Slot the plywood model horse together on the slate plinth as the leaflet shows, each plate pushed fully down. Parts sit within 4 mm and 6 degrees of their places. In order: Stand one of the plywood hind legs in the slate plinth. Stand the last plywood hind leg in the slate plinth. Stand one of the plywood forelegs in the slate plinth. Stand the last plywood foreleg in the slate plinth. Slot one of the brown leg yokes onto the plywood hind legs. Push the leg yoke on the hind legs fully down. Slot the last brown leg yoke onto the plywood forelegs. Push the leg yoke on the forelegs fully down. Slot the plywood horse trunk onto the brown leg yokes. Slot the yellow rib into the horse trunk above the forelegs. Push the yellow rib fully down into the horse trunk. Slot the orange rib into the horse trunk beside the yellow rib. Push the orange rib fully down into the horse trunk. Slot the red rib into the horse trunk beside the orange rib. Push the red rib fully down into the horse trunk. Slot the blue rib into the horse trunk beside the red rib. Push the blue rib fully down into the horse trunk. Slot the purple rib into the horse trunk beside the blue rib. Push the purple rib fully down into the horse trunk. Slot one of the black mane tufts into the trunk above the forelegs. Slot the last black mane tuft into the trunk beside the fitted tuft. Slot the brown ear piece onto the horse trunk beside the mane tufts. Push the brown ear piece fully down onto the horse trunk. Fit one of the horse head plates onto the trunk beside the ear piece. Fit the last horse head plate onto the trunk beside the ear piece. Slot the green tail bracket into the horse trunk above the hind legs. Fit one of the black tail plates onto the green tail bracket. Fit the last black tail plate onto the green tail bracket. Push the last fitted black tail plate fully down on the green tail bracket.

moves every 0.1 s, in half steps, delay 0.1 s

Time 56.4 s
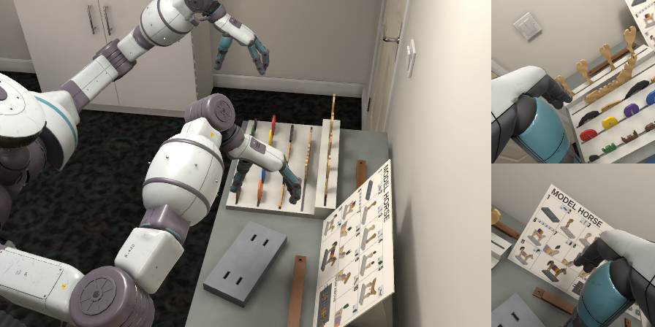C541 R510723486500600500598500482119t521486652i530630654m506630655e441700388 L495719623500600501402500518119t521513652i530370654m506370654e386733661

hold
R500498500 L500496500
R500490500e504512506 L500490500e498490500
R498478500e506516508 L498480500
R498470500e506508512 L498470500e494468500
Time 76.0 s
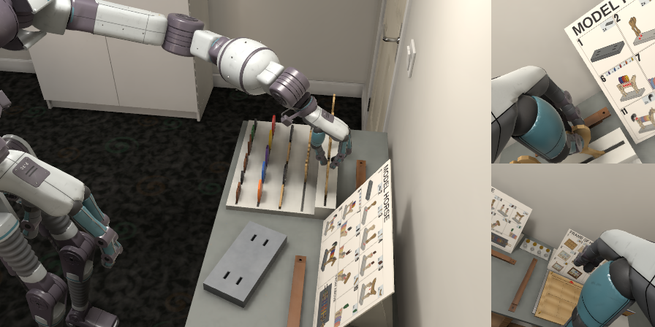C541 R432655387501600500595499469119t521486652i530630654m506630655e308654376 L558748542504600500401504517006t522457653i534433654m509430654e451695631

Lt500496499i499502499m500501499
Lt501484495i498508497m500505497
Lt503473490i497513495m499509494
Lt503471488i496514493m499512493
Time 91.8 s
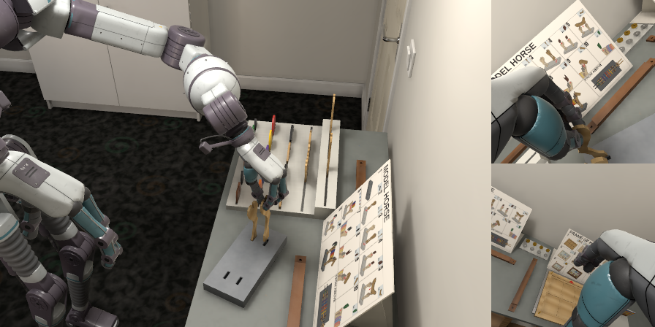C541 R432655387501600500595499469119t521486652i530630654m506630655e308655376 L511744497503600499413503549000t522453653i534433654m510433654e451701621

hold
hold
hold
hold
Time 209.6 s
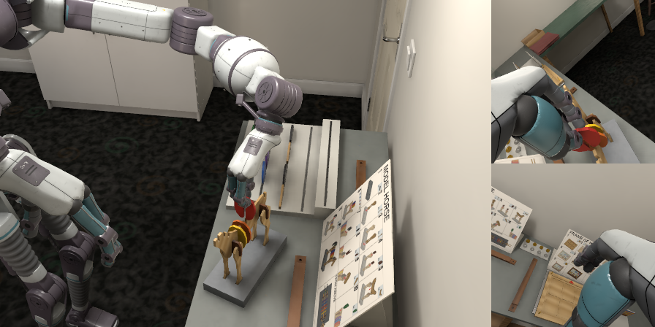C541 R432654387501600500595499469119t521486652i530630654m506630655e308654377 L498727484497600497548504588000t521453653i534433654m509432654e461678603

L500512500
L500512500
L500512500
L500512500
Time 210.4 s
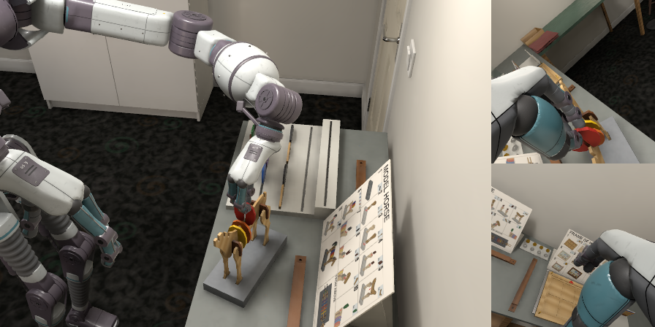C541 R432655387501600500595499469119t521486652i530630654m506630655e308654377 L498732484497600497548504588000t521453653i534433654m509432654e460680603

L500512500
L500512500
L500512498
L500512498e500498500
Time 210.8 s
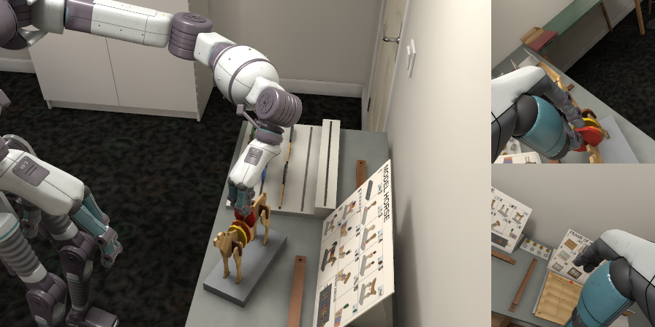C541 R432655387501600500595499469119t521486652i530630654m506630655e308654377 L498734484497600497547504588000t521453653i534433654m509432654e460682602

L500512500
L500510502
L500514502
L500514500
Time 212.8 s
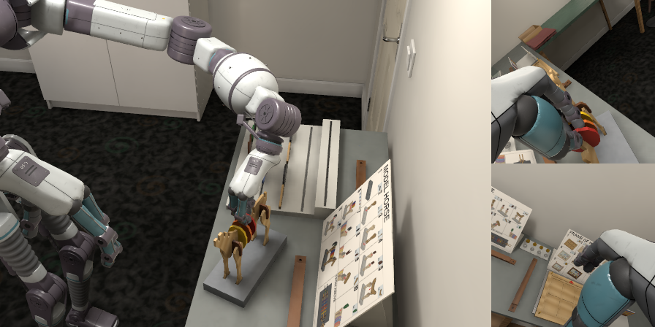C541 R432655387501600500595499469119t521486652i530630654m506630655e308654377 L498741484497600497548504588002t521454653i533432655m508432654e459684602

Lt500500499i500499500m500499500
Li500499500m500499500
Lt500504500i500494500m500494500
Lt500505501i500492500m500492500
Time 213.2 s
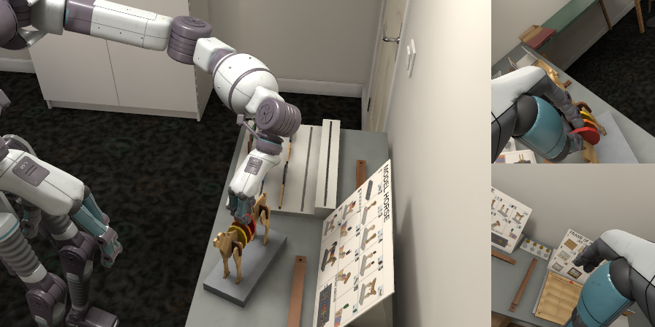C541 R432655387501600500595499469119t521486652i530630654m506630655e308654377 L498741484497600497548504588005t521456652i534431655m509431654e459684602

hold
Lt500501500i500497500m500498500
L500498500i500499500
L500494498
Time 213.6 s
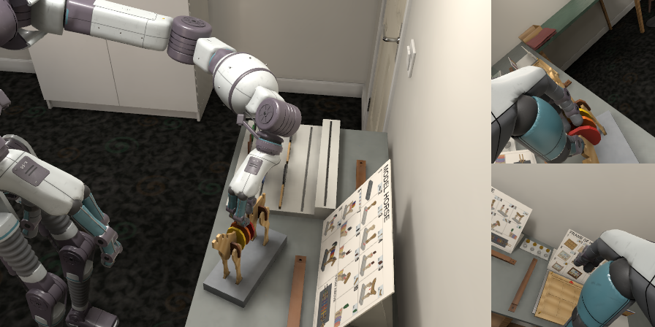C541 R432655387501600500595499469119t521486652i530630654m506630655e308654377 L498741484497600497548504588016t521460653i534424654m509424654e459684602

L500490496
L498490494
L498492492
L498494490
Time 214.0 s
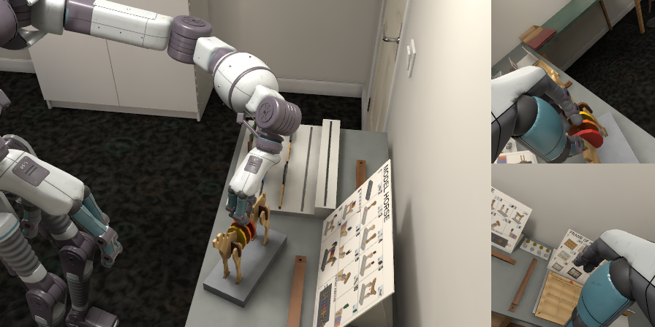C541 R432655387501600500595499469119t521486652i530630654m506630655e308654377 L498739483497600497548504588016t521460653i534424654m509424654e459684601

L498496490
L498498488
L498500488
L498500488
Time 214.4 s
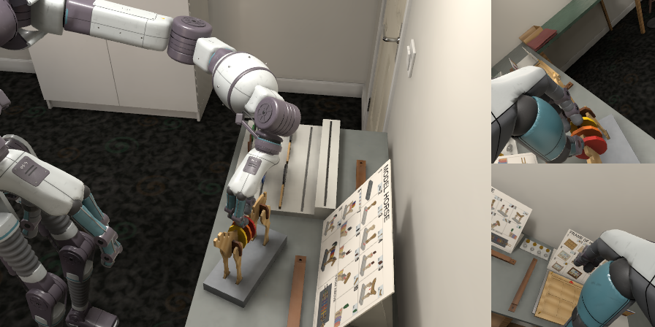C541 R432655387501600500595499469119t521486652i530630654m506630655e308654377 L498739481497600497547504588016t521460653i534424654m509424654e460683600

L496502490
L496504490
L498506492
L500506496
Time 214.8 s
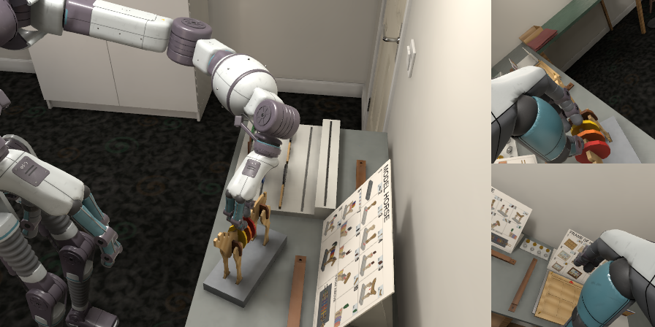C541 R432655387501600500595499469119t521486652i530630654m506630655e308654377 L497739479497600497548504588016t521460653i534424654m509424654e460684598

L500508500
L500510502
L500500500t500501501
hold
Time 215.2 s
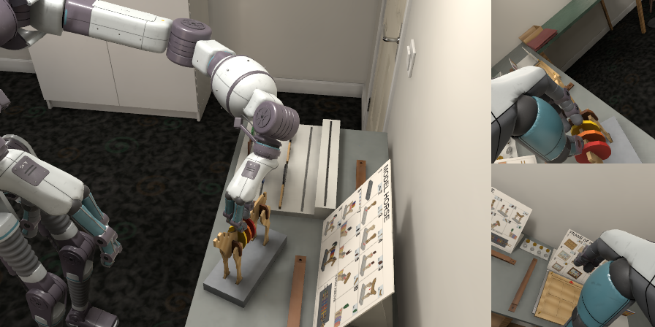C541 R432654387501600500595499469119t521486652i530630654m506630655e308654377 L497739479497600497548504588015t521459652i534424654m509424654e459684597

Lt501501501
hold
hold
Lt500501500
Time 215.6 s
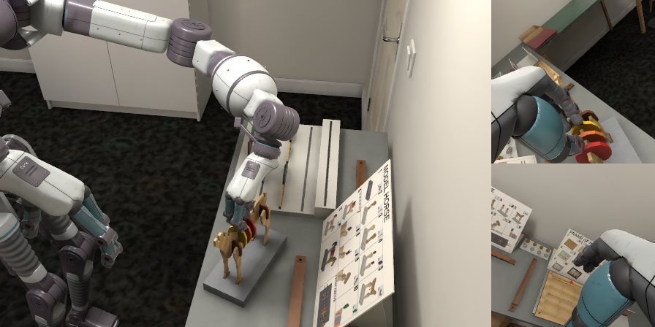C541 R432655387501600500595499469119t521486652i530630654m506630655e308654377 L497739479497600497548504588016t522460653i534424654m509424654e459684597

L504498502
L518484503
L538468507500496500500
L571462517500484500500
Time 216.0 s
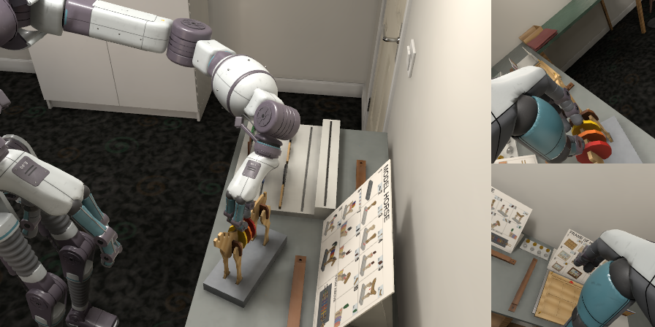C541 R432655387501600500595499469119t521486652i530630654m506630655e308654377 L498738479497600497548504588016t522460653i534424654m509424654e460684597

L599470530500472500500t500499500
L612478544502460500500e506472512
L610480552502454498500e507472526
L598480562500452498500e504476546
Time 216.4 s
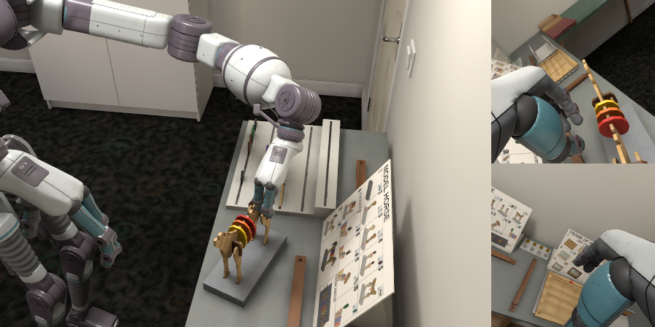C541 R432655387501600500595499469119t521486652i530630654m506630655e308654377 L516732484497600497532504595016t522460653i534424654m509424654e461679596

L583486571500452498500e500486560
L567486578500452498500e499486576
L553486584500452498500
L535490591500452498500
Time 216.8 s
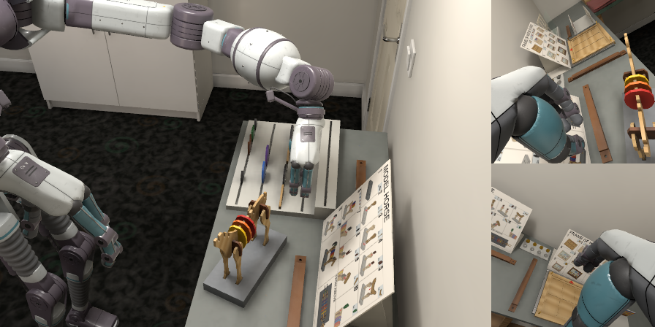C541 R432655387501600500595499469119t521486652i530630654m506630655e308654377 L533728498498600497499503600015t522459653i534424654m509424654e461675607

L521490593500452498500
L503494592502452498500
L491496592502452498500e472476611
L481498591500452498500e468476609
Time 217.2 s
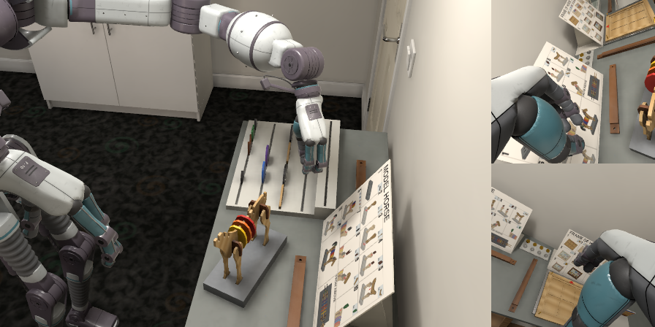C541 R432655387501600500595499469119t521486652i530630654m506630655e308654377 L539726516500600497465502594015t522459653i534424654m509424654e458672628

L473500589500452500500e464480603
L465506587500452500500e459486596
L461508585500452500500
L455510586500452500500
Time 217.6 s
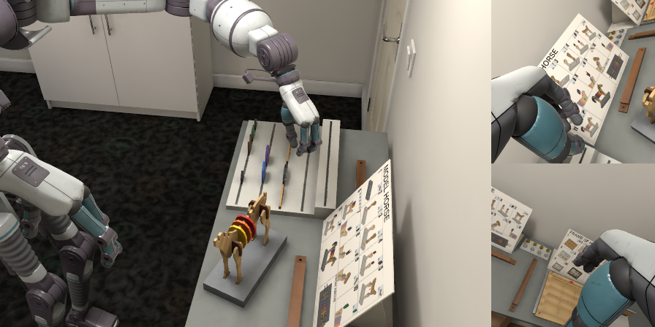C541 R432655387501600500595499469119t521486652i530630654m506630655e308654377 L533727535502600498436503577015t522459653i534424654m509424654e451668649

L447520584502454500500
L443528584502454500500
L443536582502452500500
L441560580502452502500
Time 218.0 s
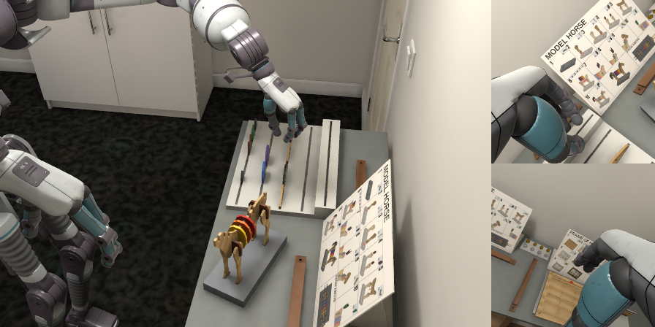C541 R432655387501600500595499469119t521486652i530630654m506630655e308654377 L523730552504600499414504551015t522459653i534424654m509424654e441668666

L445580572502454502500e462522543
L458598554502464500500e473528525
L473604535502474500500e484534507
L487590515e494534496
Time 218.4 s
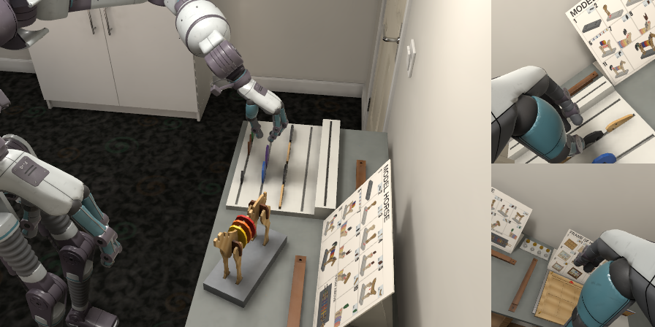C541 R432655387501600500595499469119t521486652i530630654m506630655e308654377 L512744567504600500403504523015t522459653i534424654m509424654e433673675

L494566506e500526492
L498536500e502514494
L502510500500498500500
hold
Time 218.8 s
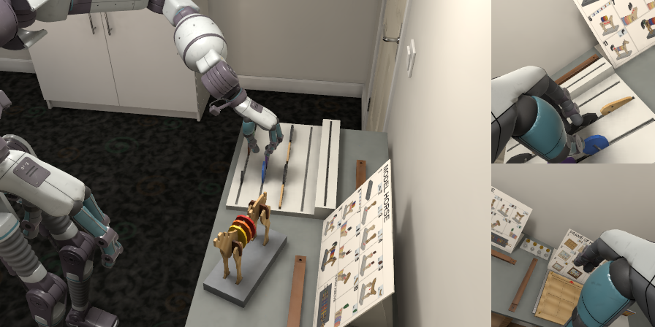C541 R432655387500600500595499469119t521486652i530630654m506630655e308654377 L511759569504600501402503518015t522459653i534424654m509424654e432678674

hold
hold
hold
L502518500
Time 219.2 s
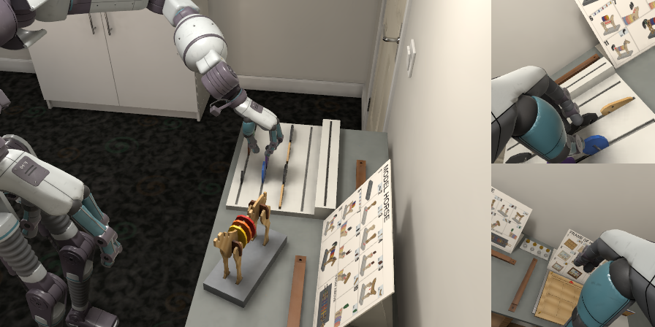C541 R432655387501600500595499469119t521486652i530630654m506630655e308654377 L511759569503600501401503517015t522459653i534424654m509424654e432678674

L504534500
L504550500
L504548500
L502544500
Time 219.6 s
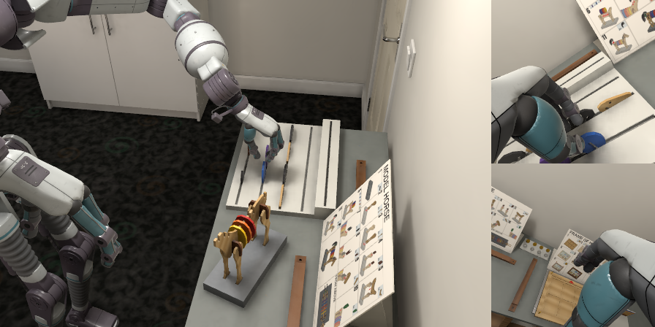C541 R432655387501600500595499469119t521486652i530630654m506630655e308654377 L511766569503600501401503516015t522459653i534424654m509424654e432681673

L500534498
L502518500
L500508500
hold
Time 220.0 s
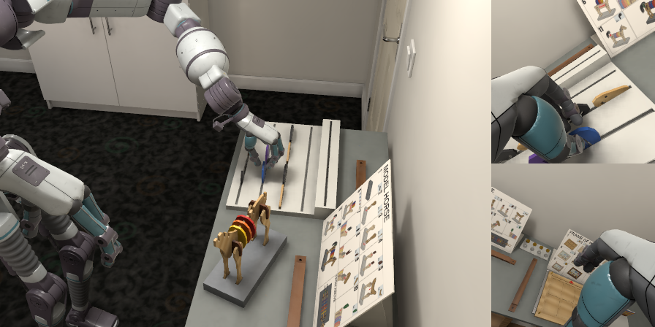C541 R432654387501600500595499469119t521486652i530630654m506630655e308654377 L512772569503600501401503517015t522459653i534424654m509424654e432684671

hold
L498502500t500498500i500501500m500501500
L500504500t500494500i500505500m500504500
L500504500
Lt500495500i500505500m500504500
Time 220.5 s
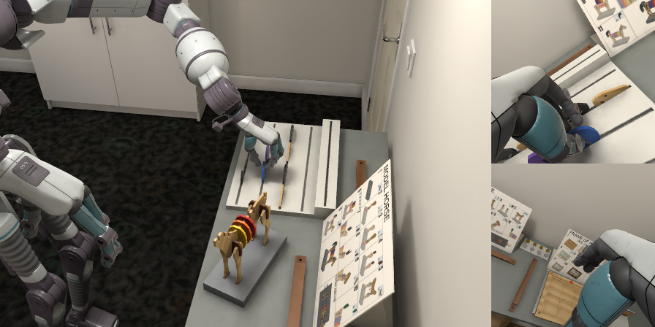C541 R432655387501600500595499469119t521486652i530630654m506630655e308654377 L511772569503600501401503517012t522457654i534425655m509425654e432684671

Lt500495500i500505500m500504500
Lt500495500i500505500m500504500
Lt500498499i500501500m501500500
Lt501487495i499505497m500504497
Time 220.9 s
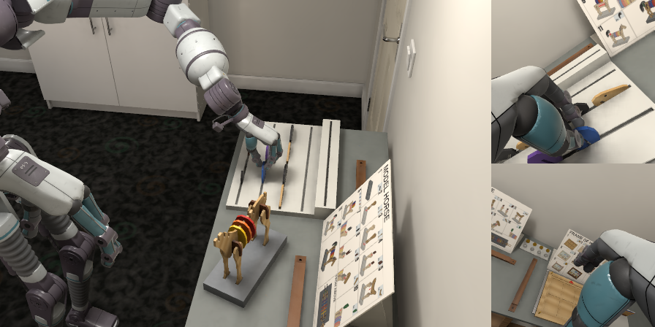C541 R432654387501600500595499469119t521486652i530630654m506630655e308654377 L512772569503600501401503517003t522453654i534430655m509429655e432684671

Lt502476490i497510495m499509495
Lt503470487i497515494m499513494
L500496500m499513494
L500478500i497515494e502484504
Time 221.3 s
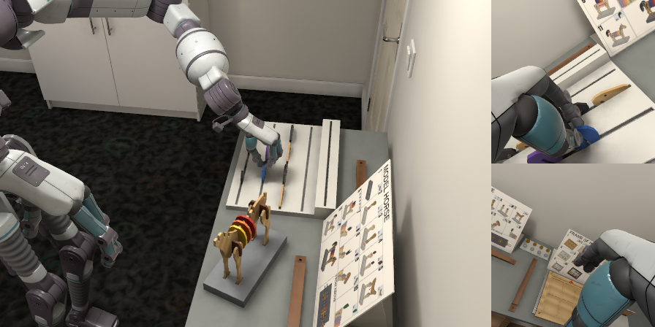C541 R432655387501600500595499469119t521486652i530630654m506630655e308654377 L512772569503600501401503517000t522451653i534430654m509430654e432684671

L500454498500502500500e502474510
L500426492500512500500e501462516
L495412482500522500500e499460516
L495404466500536500500e502456512
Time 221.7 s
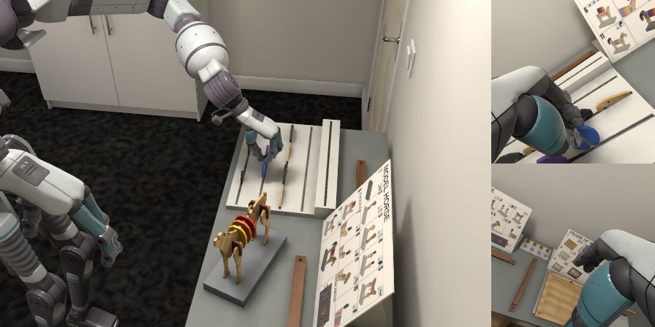C541 R432655387500600500595499469119t521486652i530630654m506630655e308654377 L511764568504600501402503520000t522451653i533431654m509430654e432680673

L494412454500544500500e508458504
L492428446500548502500
L494438440500550502500
L494446438498550502500
